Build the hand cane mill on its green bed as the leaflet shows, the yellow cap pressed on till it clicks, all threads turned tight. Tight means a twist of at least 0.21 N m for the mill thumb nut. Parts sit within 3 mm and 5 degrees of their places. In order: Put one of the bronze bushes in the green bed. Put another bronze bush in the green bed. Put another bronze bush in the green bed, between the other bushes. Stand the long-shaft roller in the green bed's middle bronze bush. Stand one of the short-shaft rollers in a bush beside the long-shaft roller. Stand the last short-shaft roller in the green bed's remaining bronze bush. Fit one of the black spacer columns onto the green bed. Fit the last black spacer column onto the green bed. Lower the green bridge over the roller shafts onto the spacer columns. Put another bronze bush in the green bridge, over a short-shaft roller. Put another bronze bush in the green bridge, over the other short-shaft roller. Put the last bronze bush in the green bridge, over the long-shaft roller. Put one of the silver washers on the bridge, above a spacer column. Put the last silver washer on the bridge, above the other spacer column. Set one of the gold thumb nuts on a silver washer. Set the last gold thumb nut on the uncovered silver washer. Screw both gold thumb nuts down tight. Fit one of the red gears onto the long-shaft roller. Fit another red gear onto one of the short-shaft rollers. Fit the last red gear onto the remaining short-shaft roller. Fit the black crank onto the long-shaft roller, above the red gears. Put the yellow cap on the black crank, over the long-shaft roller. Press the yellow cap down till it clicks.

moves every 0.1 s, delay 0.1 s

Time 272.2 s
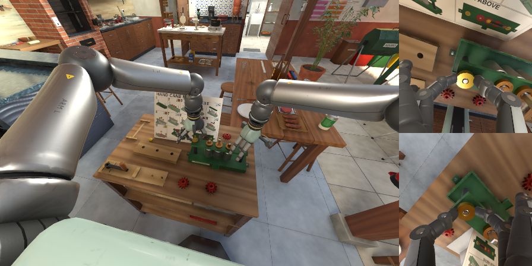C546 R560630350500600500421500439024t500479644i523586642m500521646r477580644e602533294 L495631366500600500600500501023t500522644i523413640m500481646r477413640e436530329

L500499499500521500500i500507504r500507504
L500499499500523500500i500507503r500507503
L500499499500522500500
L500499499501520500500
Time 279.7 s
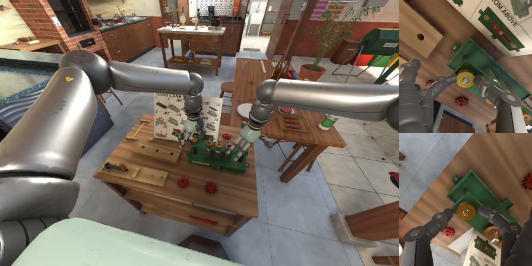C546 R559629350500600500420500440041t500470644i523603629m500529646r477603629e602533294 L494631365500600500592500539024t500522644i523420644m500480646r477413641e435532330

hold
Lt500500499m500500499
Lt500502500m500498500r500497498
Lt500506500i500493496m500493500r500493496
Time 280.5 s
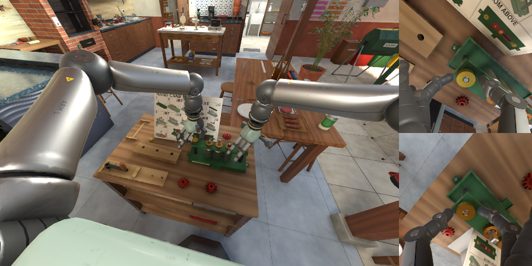C546 R559630350500600500420500440041t500470644i523603629m500529646r477603629e602533294 L495631365500600500592500538041t500530644i523406636m500471646r477405636e435532330

Lr500496497
Lr500496496
Li500499499r500496497
Li500499499r500496496
hold
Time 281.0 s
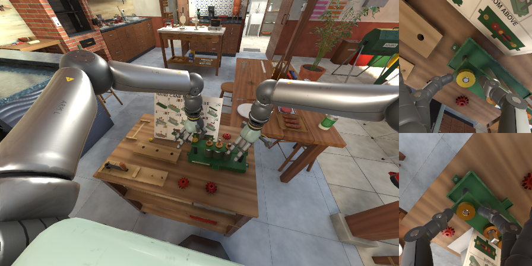C546 R559630350500600500420500440041t500470644i523603629m500529646r477603629e602533294 L495631365500600500592500538041t500531644i523398630m500471646r477402633e435532330

Lr500497497
hold
hold
R500497498t500497500m500502500 L500496499
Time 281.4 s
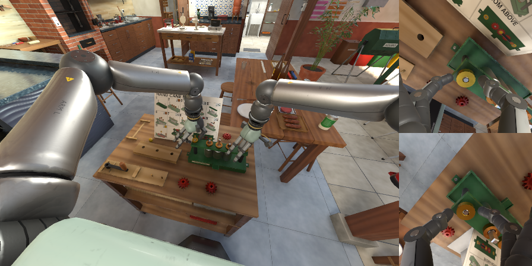C546 R559629350500600500420500440041t500470644i523603629m500529646r477603629e602533294 L495631365500600500592500538041t500531644i523398629m500471646r477398629e435532330

R498485497500499500500t500494500m500506500e496488499 L499484498
R494474494500496500500t500490500m500509500e493476497 L496472496501499500500
R480479482500489500500m500508500e492479498 L481472488501494500500e481483492
R466492470500482500500 L465480479500489500500e467481487
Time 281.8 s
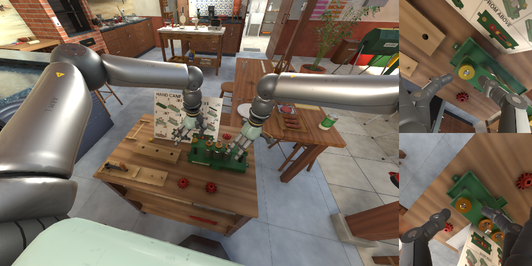C546 R555622347500600500425500434056t500462644i523603629m500536646r477603629e600526292 L491622363500600501591500542041t500531644i523398629m500471646r477398629e430526327

R458501466500479500500 L457487476499486500500e459486485
R459505467500479500500 L457489475499486500500e457493484
R463515470500480500500 L457490475500486500500e457498482
R466524471500481500500 L458490475500485500500e459495478
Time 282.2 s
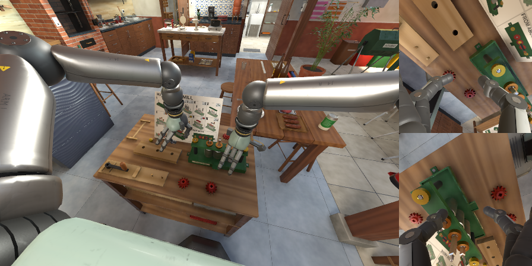C546 R539626333500600501449501414060t500460644i523603629m500538646r477603629e596525295 L473617353500600501580499560041t500531644i523398629m500471646r477398629e411522320

R467529471500482500500 L458489475499485500500e461493475
R468530471500483500500 L458489474499486500500e462496473
R469530473500483500500e479524514 L458489474500486501500
R470531474500483501500 L459490475500486501500
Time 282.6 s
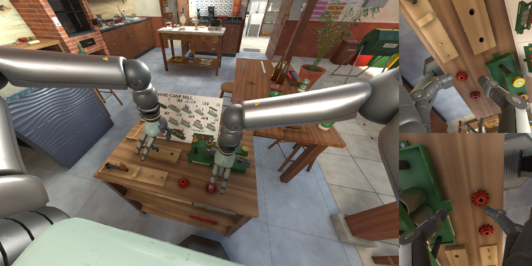C546 R525639321501600500474501403060t500460644i523603629m500538646r477603629e586532301 L455613342501600501565499576041t500531644i523398629m500471646r477398629e392521307

R478528480500488501500 L466491479499489501500
R488523488500493500500 L476493485499492501500e481504482
R496513495 L489496492500495500500e492499490
R500504498
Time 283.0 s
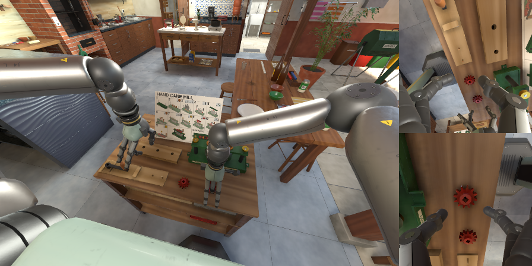C546 R518649316501600500487500401060t500460644i523603629m500538646r477603629e581540304 L444610335501600501554499584041t500531644i523398629m500471646r477398629e383523298

L501499498
hold
hold
hold
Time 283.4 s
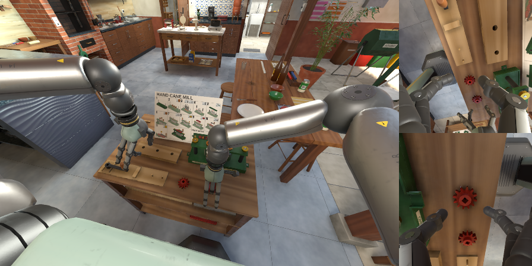C546 R518649316501600500486500401060t500460644i523603629m500538646r477603629e580540304 L444610335501600501554499584041t500531644i523398629m500471646r477398629e382523298

L501499499
R501499500
hold
hold
hold
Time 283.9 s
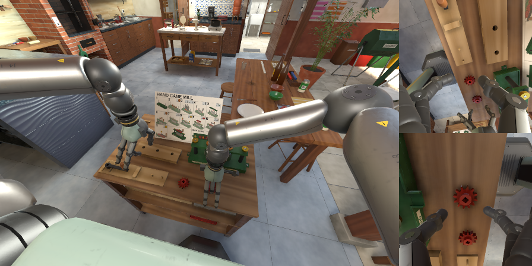C546 R518649316501600500486500401060t500460644i523603629m500538646r477603629e580540304 L444610335501600501554499584041t500531644i523398629m500471646r477398629e382523298

R501511499
R502522499500500501500
R502526499
R502526500
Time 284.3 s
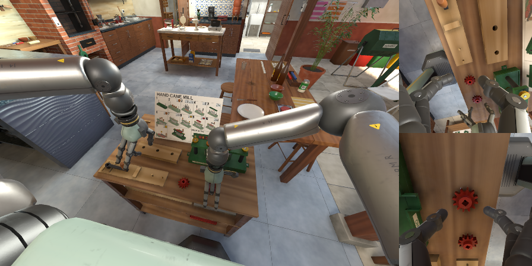C546 R518655316500600500486500401060t500460644i523603629m500538646r477603629e580545305 L444610335501600501554499584041t500531644i523398629m500471646r477398629e382523298

R501521499
R501514499
R501507498
hold
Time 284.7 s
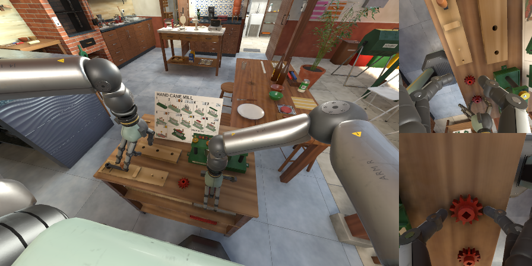C546 R519664316500600500487500401060t500460644i523603629m500538646r477603629e579550306 L444610335501600501554499584041t500531644i523398629m500471646r477398629e382523298

R500500499
Rt500502501m500498501
Rt500505501m500495501
Rt500509500m500491500
Rt500511500m500488500
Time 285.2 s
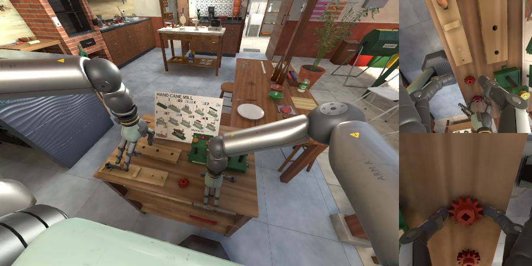C546 R518664316500600500487500401057t500462645i523603629m500537647r477603629e579550306 L444610335501600501554499584041t500531644i523398629m500471646r477398629e382523298

Rt500501500m500498500
Rt500507499i500497503m500490498r500498501
Rt500514496i500495504m500479494r500495504
Rt500519495i500494505m500471491r500494505
